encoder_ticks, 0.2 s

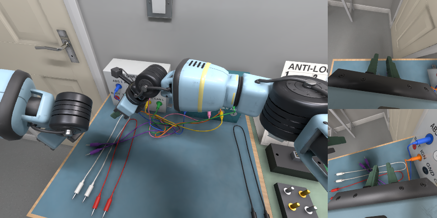R joints 112 3 -95 72 -85 42 -12, 568 165 116, 16 65 -75, 97 -24 0, 23. L joints 135 41 -124 123 -113 99 148, 468 316 123, 27 61 -74, 92 -39 1, 23. Torso joints 409. Base. Head 0 46. Camera 193 0 516, 70 0 -72, 0 -100 0
3318,2087,962,2863,1078,2524,1917,23,3585,2516,635,3444,759,3179,3730,23,409,0,0,2048,2048,2569

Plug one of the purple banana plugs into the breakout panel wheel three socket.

3289,2063,979,2821,1111,2541,1819,23,3584,2516,634,3445,758,3179,3730,23,409,0,0,2048,2048,2569
